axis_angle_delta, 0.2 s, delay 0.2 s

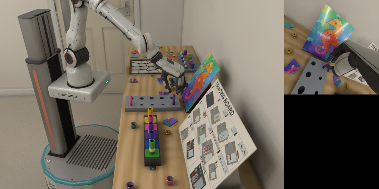R 659 -110 114, 4 1 -100, 99 16 4, 20, tips 21 46 176, 34 87 178, 9 87 178, -14 57 94, -30 55 85. Base. Camera 833 -1225 766, -25 82 -52, 96 28 -2

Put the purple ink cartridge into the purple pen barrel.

position: 0.0 0.0 -0.2; rotation: 0.51 -0.85 0.14 0.2; gripper: 2.0; thumb: 0.0 0.0 0.0; index: 0.0 0.0 0.0; middle: 0.0 0.1 0.0; ring: 0.0 0.0 0.0; little: 0.0 0.0 0.0
base: 0.0 0.0 0.0
